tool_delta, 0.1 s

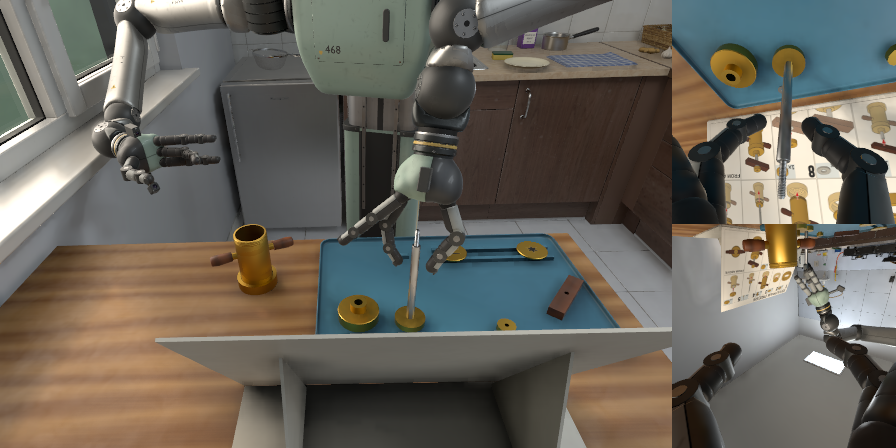R -316 335 713, 76 0 -64, 64 0 76, 80, tips 0 -50 145, 23 102 129, 0 48 147, -23 102 129. L 101 377 481, -16 92 -36, 93 2 -36, 32, tips 0 26 145, 23 -103 129, 0 -24 147, -23 -103 129. Base. Camera 505, -2 55 84, 100 3 0

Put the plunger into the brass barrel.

R500501500500500500499t500500500i500500500m500501500r500500500 L496500503500500500499t500500500i500500500m500500500r500500500 B500500500
